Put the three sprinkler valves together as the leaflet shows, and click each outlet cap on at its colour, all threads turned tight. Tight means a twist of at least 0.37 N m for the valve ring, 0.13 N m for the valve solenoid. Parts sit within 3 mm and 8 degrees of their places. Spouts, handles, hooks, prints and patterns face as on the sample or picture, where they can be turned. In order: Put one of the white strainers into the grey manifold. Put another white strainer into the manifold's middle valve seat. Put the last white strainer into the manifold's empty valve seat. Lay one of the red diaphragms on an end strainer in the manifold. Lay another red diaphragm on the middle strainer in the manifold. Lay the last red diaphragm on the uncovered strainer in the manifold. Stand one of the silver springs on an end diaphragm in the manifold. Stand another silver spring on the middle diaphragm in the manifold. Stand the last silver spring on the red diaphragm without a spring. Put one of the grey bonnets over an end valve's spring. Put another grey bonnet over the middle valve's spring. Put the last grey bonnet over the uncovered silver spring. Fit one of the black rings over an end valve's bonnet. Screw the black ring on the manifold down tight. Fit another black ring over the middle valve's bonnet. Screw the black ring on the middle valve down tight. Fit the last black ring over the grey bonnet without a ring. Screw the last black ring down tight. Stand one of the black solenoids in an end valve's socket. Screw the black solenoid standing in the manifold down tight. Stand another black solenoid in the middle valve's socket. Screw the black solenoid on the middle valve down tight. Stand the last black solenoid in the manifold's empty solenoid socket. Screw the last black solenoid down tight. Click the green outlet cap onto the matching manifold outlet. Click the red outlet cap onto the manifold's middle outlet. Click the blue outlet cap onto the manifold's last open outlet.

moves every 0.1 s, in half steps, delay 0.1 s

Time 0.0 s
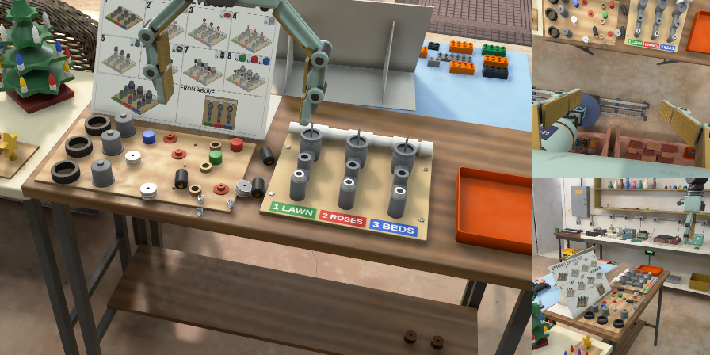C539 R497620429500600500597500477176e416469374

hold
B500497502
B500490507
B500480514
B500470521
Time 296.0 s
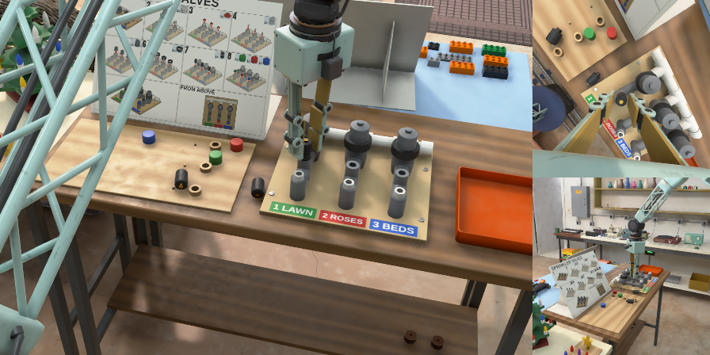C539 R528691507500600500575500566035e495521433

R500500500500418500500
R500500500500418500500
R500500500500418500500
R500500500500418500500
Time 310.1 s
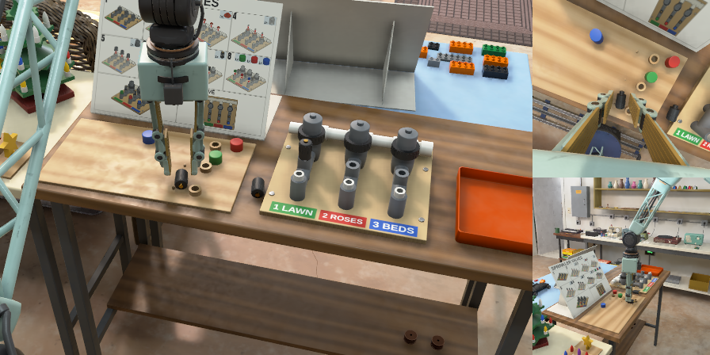C539 R467703505500600500600500505039e459518442

R500522500
R500514500
R500508500
hold
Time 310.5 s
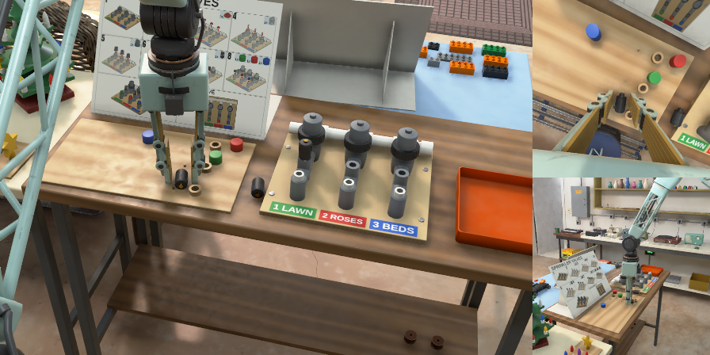C539 R467708505500600500600500505039e459522444

hold
hold
R500500500500500500481
hold
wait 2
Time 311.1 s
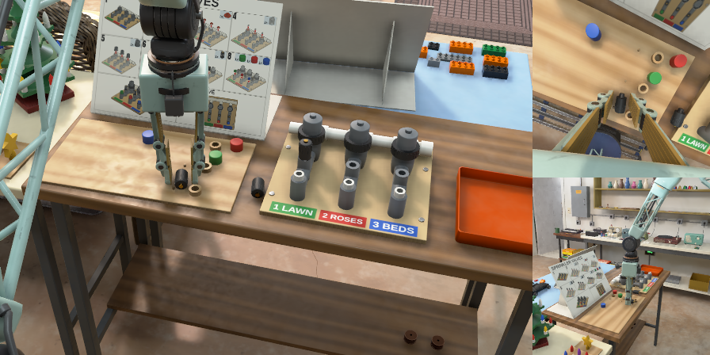C539 R467708505500600500600500505036e459522444

hold
hold
R500500500500500500497
R500500500500500500497
R500500500500500500497
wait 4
R500490500500502500500
R500478500500510500500
R497470501500536500500
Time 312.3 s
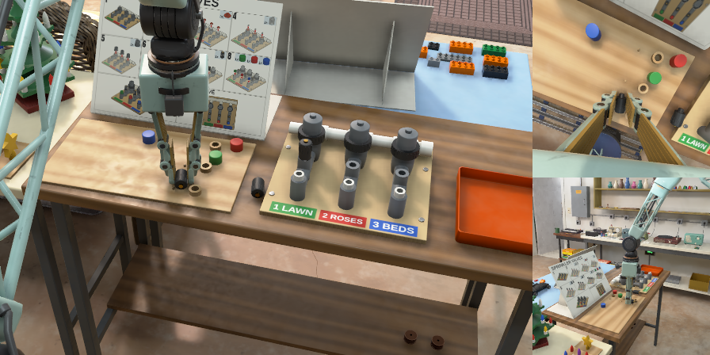C539 R467707505500600500600500504023e459522444

R496472502498562499500
R489480505498578499500
R483486508500580500500
R478494512500582500500
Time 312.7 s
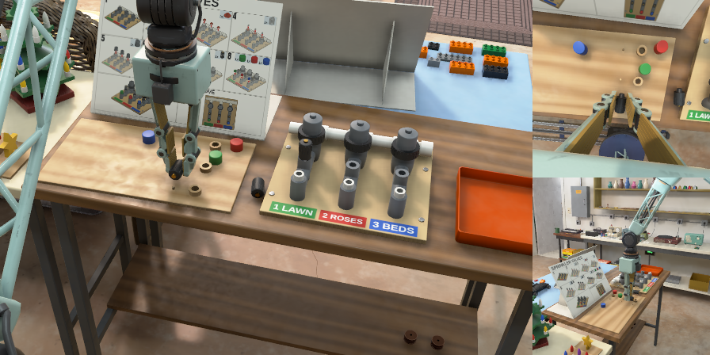C539 R466702505500600500594500466023e458518442

R477498513500580500500
R476506515499574502500
R470510516502564501500
R474518514502542501500
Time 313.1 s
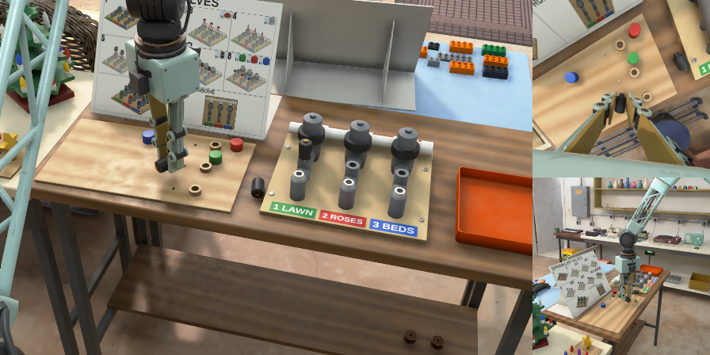C539 R461701508500600499560499420023e454519443

R482526509502518501500
R494528506
R497522501
R500512500
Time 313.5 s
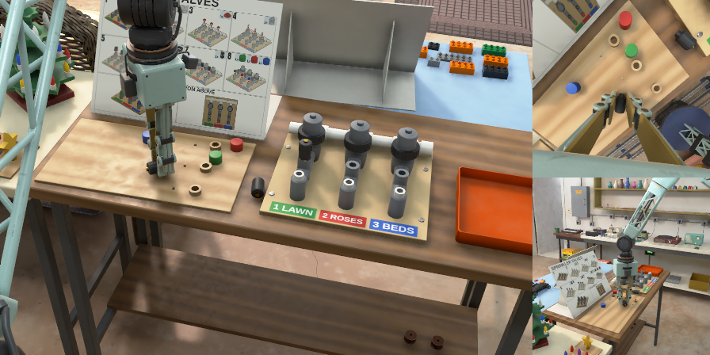C539 R458706510500600500544500410023e452523446

hold
hold
R500500500500502500516
hold
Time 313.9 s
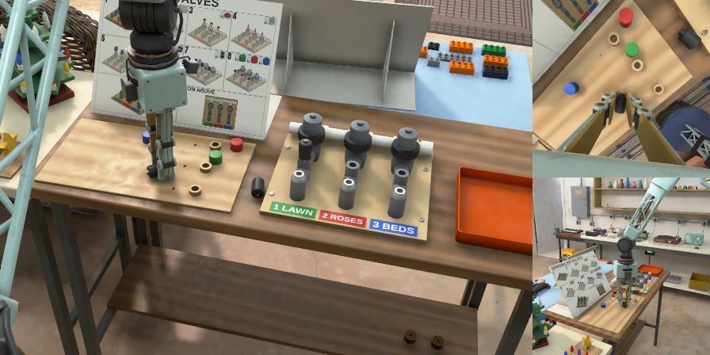C539 R458708510499600500544500410023e452524446

hold
hold
hold
hold
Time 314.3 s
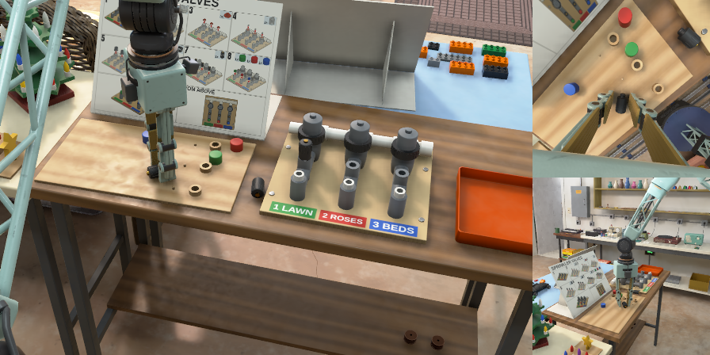C539 R458708510499600500543500410039e452524446

R500498500
R500490500
R500482500499494497500
R500472500497476493500
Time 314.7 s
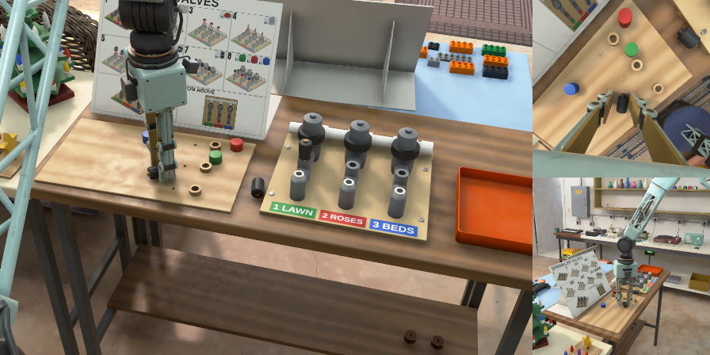C539 R458707510499600500543500410039e452524446

R497468501496454488500
R494470501492434483500
R494474501490424479500
R494478501485420476500
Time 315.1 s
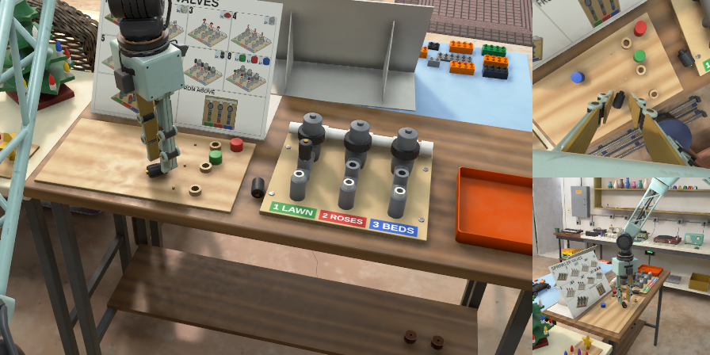C539 R457701510507600499568495427039e448520444

R494478501483420474500
R493480500482420473500
R494482498482420473500
R494482498480420472500
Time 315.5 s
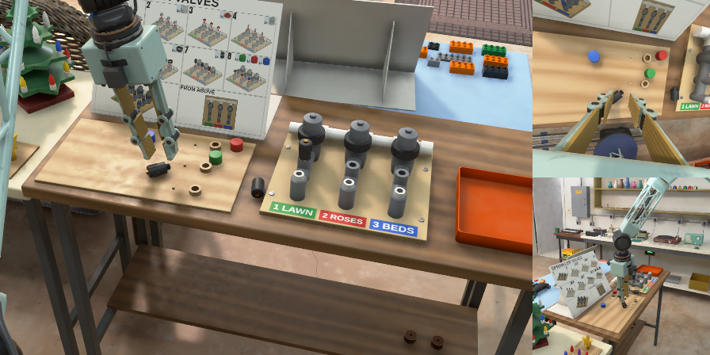C539 R456696510524597497594476477039e437519443

R494484498477422470500
R494486498475424469500
R492486497474426468500
R492484497472426467500
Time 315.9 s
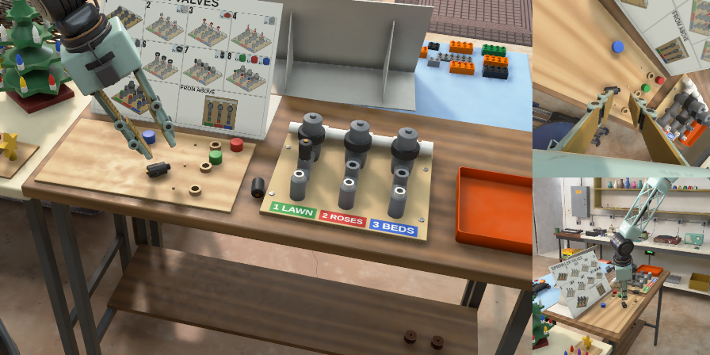C539 R455693510543590502584460535039e426519442

R492484497470426465500
R493484496470428465500
R492484494467428466500
R493482493466430465500
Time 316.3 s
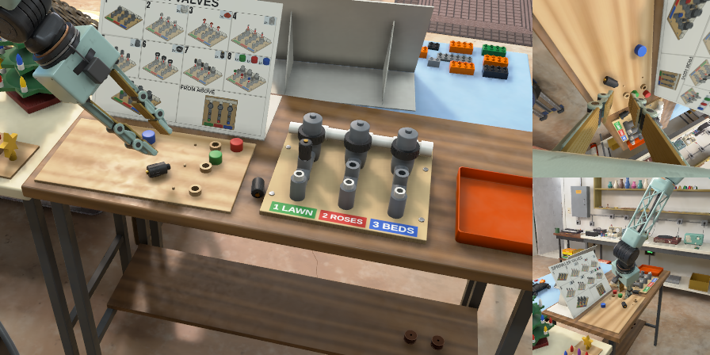C539 R453690509559580512542457580039e415520441

R493488493467432463500
R494504494465434462500
R494520494464438464500
R498532496466446468500
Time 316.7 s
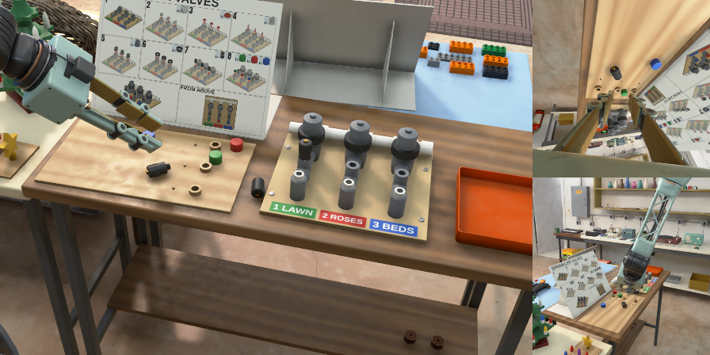C539 R452687508568569526488476596039e407521440

R498534496474460475500
R498528499486478486500
R501522498
hold
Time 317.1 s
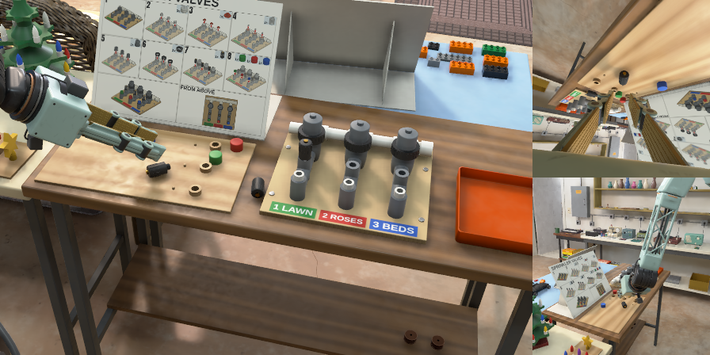C539 R451694507571562534457500590039e402529444

hold
hold
R500510500
R500522500
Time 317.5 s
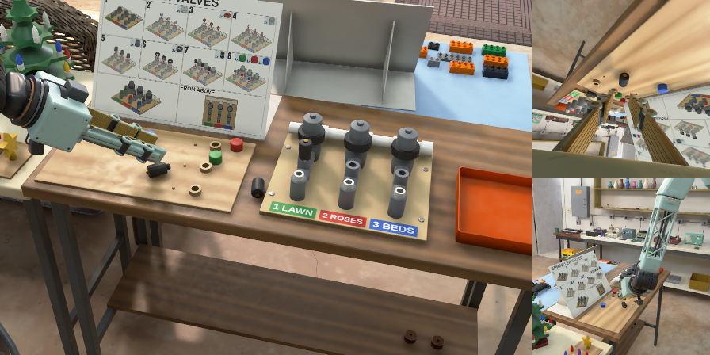C539 R452695507571562534456500590039e401530445

R499534502
R499540502
R499540502
R500534500
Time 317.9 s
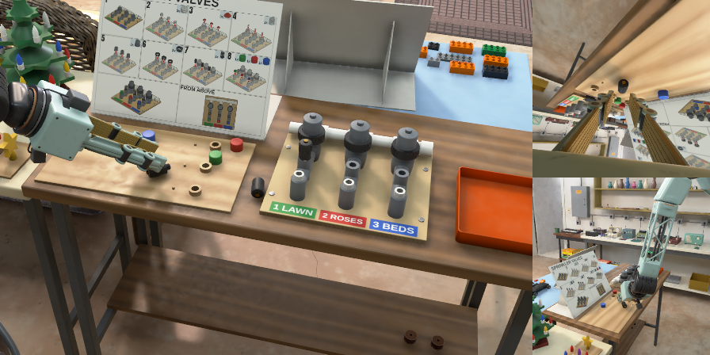C539 R451701507571562534457500590039e401535448

R500522500
R500516500
hold
hold
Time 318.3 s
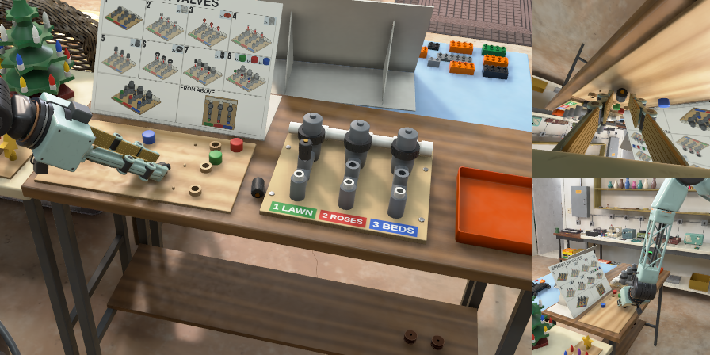C539 R451707508571561534457500590040e400540450

hold
hold
R500500500500500500481
hold
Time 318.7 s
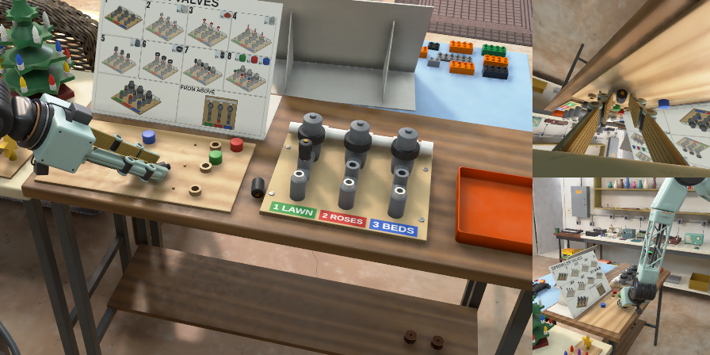C539 R452707508571562534457500590039e400540451

hold
hold
hold
hold
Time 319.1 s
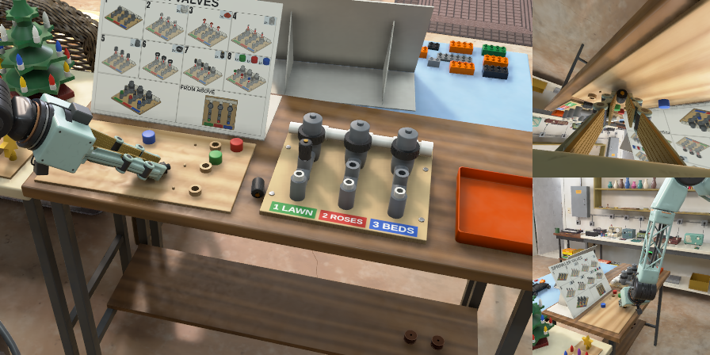C539 R451707508571562534457500590024e400540451

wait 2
R503492499500502500500
R507480500498504499500
R522466500493510496500
R542456499490516493500
R569452501484526494500
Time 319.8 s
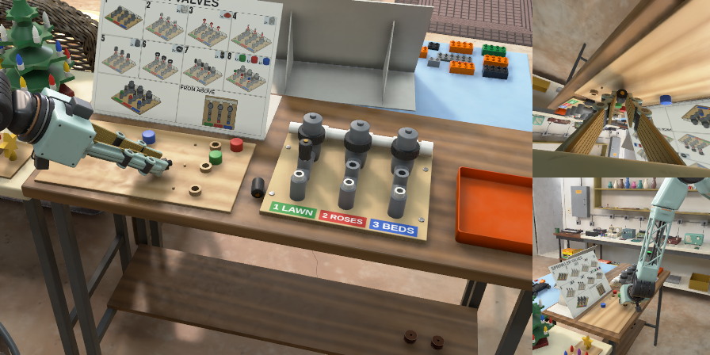C539 R453703507573561531459502591024e401538450

R587452503479534498500
R592460504478538504500
R588466502477538509500
R584468501480534515500
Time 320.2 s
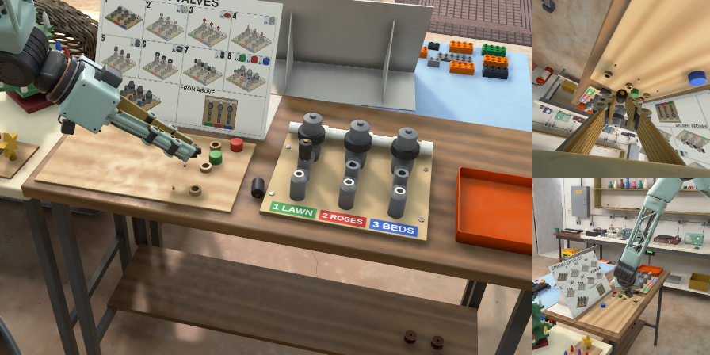C539 R470694508577564505480515597024e415534451

R579470500482530519500
R575472500486528524500
R569474501488526528500
R568474500489524531500
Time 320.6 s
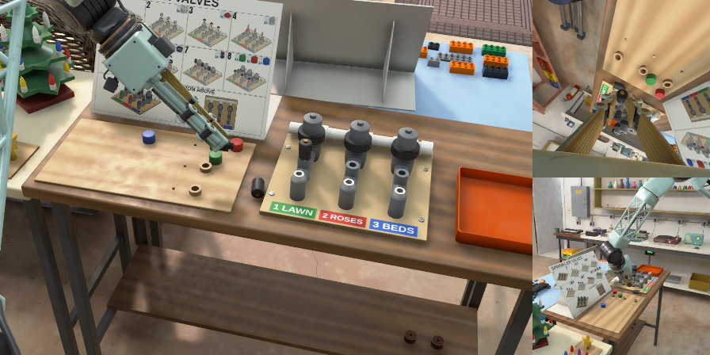C539 R486687508565573479500527596024e434533452

R565476500492520533500
R566478499494518534500
R564478498498518535500
R563478496500516536500
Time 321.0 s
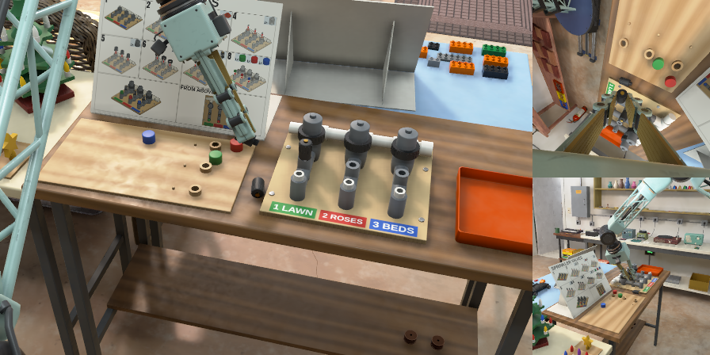C539 R499682508542584465507535593024e455532451

R564480495501514537500
R564484495503514538500
R565486493505512539500
R565490493509512540500
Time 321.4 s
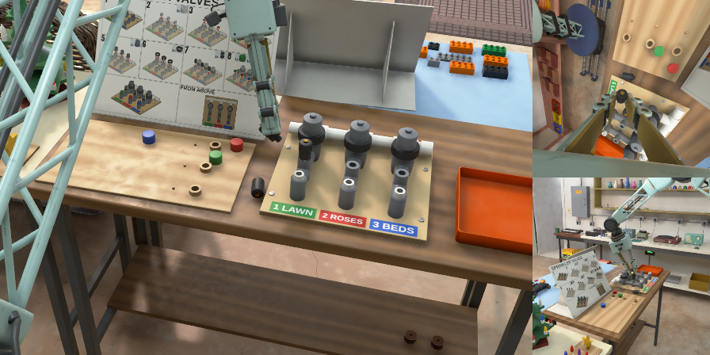C539 R513678507515591462508537593024e476531447

R564492490512510539500
R566496491515510539500
R566498491515508539500
R567502490518508538500
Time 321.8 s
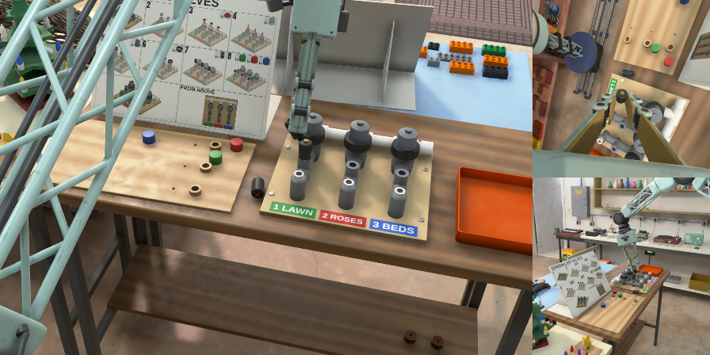C539 R526676506486594469505532595024e497533441

R568506488519508537500
R569512486523510535500
R567518487525508534500
R568524485525508534500
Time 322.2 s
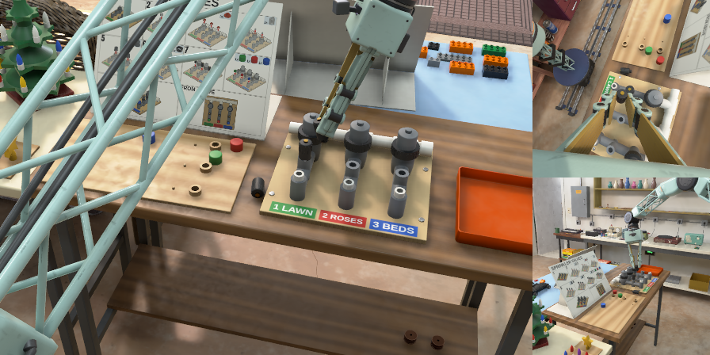C539 R540676504461590483503520598024e518539433

R567530487525508531500
R554538488522508525500
R539542492517506518500
R521538495509504508500
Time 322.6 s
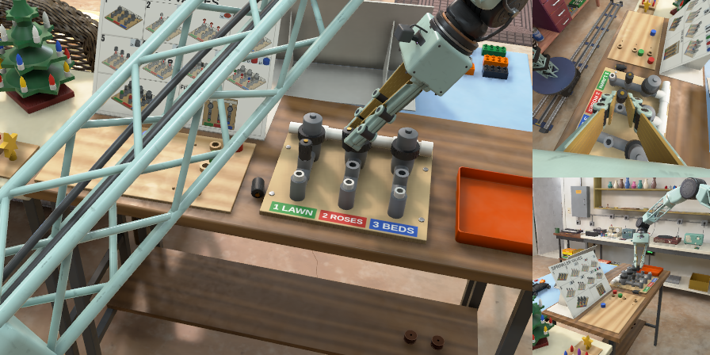C539 R553682502442581500505504600024e538551426

R508528498
hold
R498504499
hold
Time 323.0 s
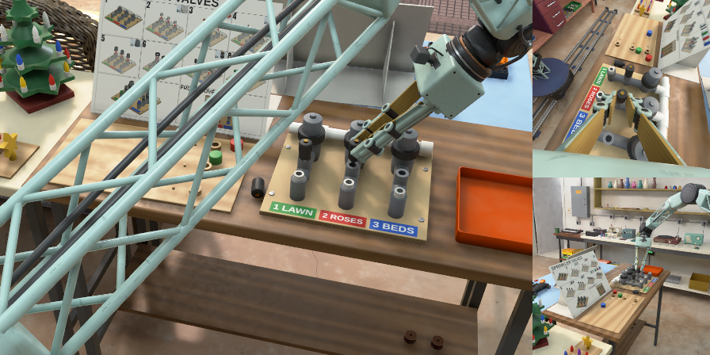C539 R556688501438578504507500600024e542556424

R500500500
hold
R500506500
R500510500
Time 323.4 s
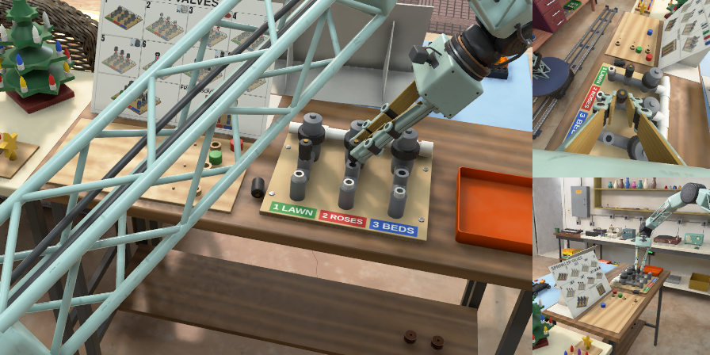C539 R556687501439579504506500600024e542556425

R502512501
R502512501
R500512500
R500510500
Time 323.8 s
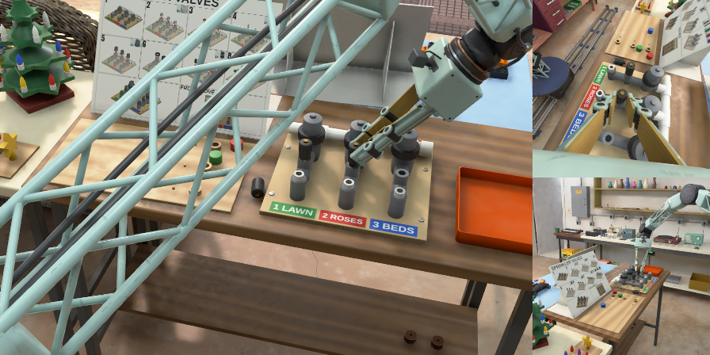C539 R556690501439579504506500600024e543557425

R500506500
R500500500
hold
hold
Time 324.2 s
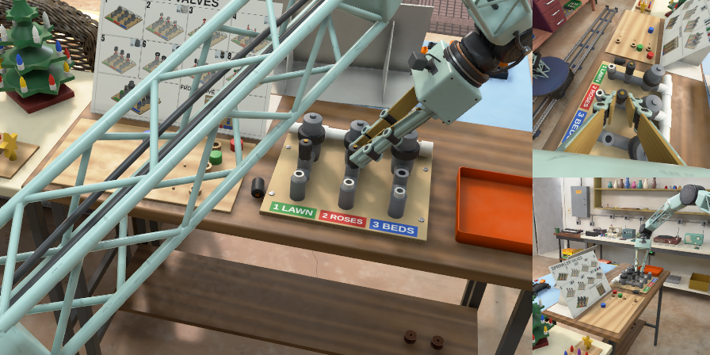C539 R556691501438579504506500600024e543558425

hold
hold
hold
R500500500500500500511
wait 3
R500500500499500497500
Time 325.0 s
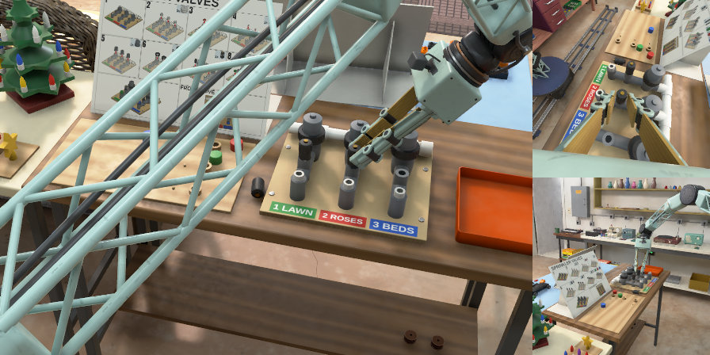C539 R556691501438579504506500600035e543558425

R497498501498500489500
R496496499498500477500
R493494500498500467500
R493494500498500460500
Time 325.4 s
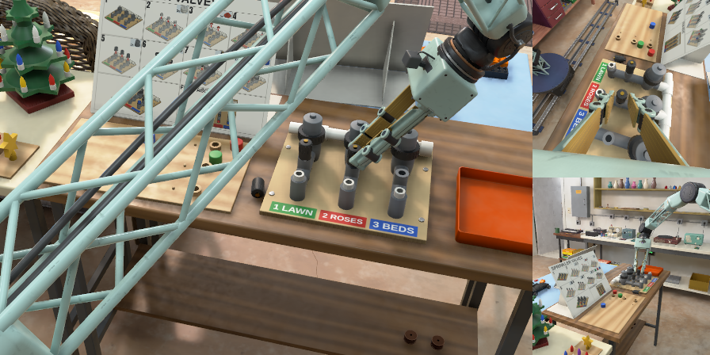C539 R556691501444583503506500600035e539553425

R489496502497500454500
R490496501496494452500
R489496502499470451500
R491498503501442455500
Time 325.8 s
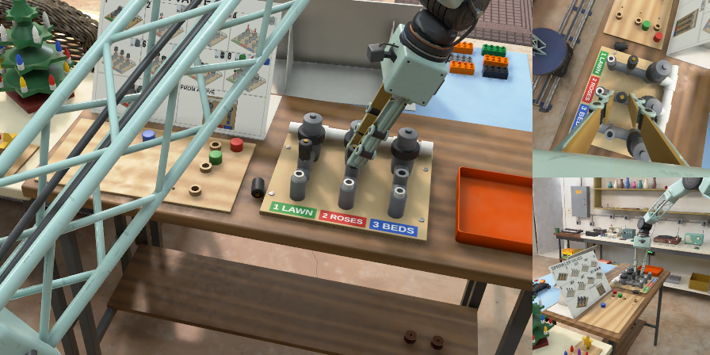C539 R554690501470595503506499600035e525535426

R489496502505420460500
R493498500507410468500
R496498499506412480500
R497500501503426492500
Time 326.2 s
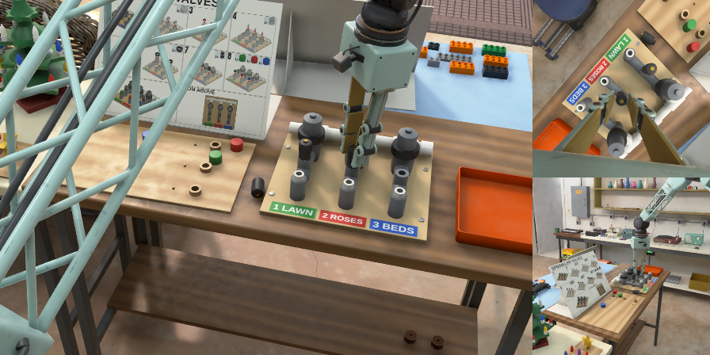C539 R552690501496600499456499590035e511525428

R500500500499456497500
hold
hold
hold
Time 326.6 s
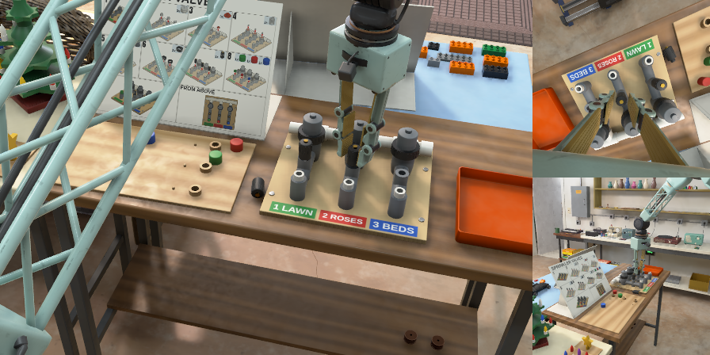C539 R552690502500600500427500569035e509523428

R500500500500500500484
hold
hold
hold
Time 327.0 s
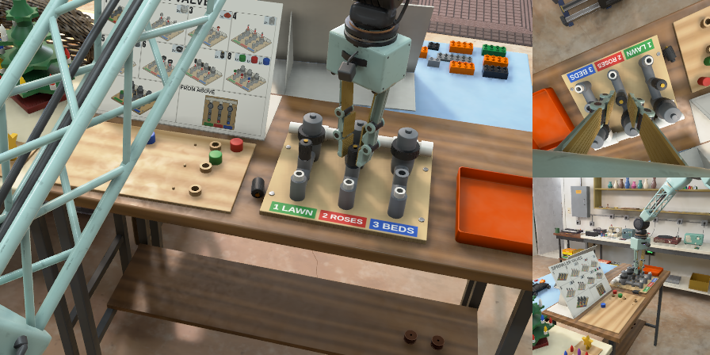C539 R552690502500600500427500569026e509523428

hold
hold
R500500500500506500495
R500500500500528500500
R500500500500554500500
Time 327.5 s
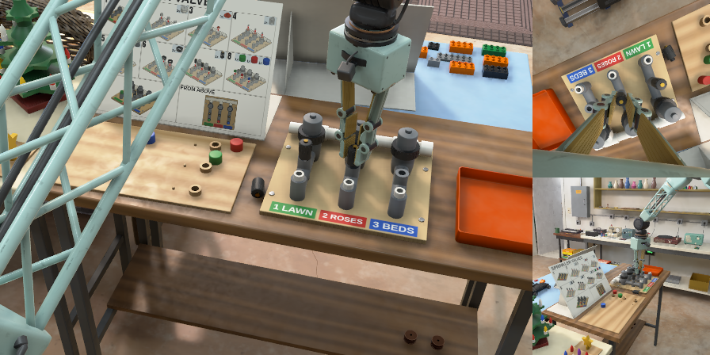C539 R552690502500600500430500571023e509523428

R500500500500574500500
R500500500500582500500
R500500500500584500500
R500500500502586501500
